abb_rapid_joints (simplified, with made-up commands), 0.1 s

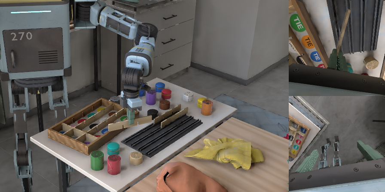R joints 100 42 -62 115 -80 115 -105, 385 -197 371, 0 0 -100, 0 -100 0, 110. L joints 80 53 -83 83 78 -78 -47, 503 369 87, 0 0 -100, 98 20 0, 4. Torso joints 500. Base. Camera 2035 0 1025, -86 24 -46, 25 97 3
T_ROB_R: MoveAbsJ [99.6,42.3,-62.1,115.3,-79.6,114.6,-105.2], v10, fine, tool0;
T_ROB_R: g_MoveTo 110.0;
T_ROB_L: MoveAbsJ [80.1,52.7,-82.7,83.4,78.0,-78.3,-47.4], v10, fine, tool0;
T_ROB_L: g_MoveTo 3.5;
Set_torso [500.1];
Set_base [0.0,0.0,0.0];

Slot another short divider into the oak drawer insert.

T_ROB_R: MoveAbsJ [99.8,42.3,-62.0,115.3,-79.6,114.6,-105.2], v20, fine, tool0;
T_ROB_L: MoveAbsJ [81.1,53.0,-84.2,89.0,77.5,-78.7,-50.8], v300, fine, tool0;
T_ROB_L: g_MoveTo 0.0;
Set_base [0.0,-0.1,0.0];
